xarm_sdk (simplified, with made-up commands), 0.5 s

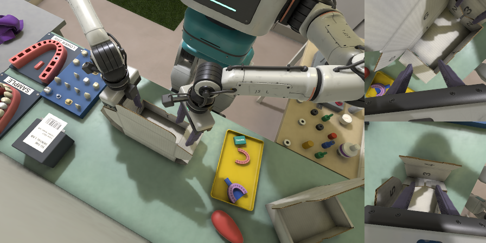R 484 -115 891, 0 12 -99, -100 -3 -1, 59. L 466 82 926, 12 -5 -99, -62 -78 -4, 74. Camera 705 143 1541, -39 -13 -91, -49 87 9
right.set_servo_cartesian([483.8, -114.8, 890.8, -179.6, 7.2, -88.5])
right.set_gripper_position(390)
left.set_servo_cartesian([466.3, 81.9, 926.5, -177.8, -7.3, -38.9])
left.set_gripper_position(494)

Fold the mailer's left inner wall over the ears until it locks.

right.set_servo_cartesian([482.9, -114.6, 878.9, -180.0, 6.7, -88.4])
right.set_gripper_position(391)
left.set_servo_cartesian([471.4, 97.3, 924.3, -188.9, -6.3, -19.7])
left.set_gripper_position(302)
